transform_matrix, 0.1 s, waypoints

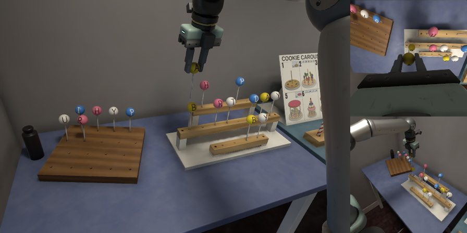R 619 -40 318, 14 3 -99, 9 -100 -2, 32. Base. Camera 45 266 543, 78 -35 -52, -37 -93 6
matrix: 0.986 0.085 0.142 0.619 0.081 -0.996 0.033 -0.040 0.144 -0.021 -0.989 0.318; gripper: 0.032
base: 0.000 0.000 0.000

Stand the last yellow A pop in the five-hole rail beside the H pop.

matrix: 0.986 0.099 0.137 0.633 0.095 -0.995 0.036 -0.111 0.140 -0.022 -0.990 0.317; gripper: 0.031
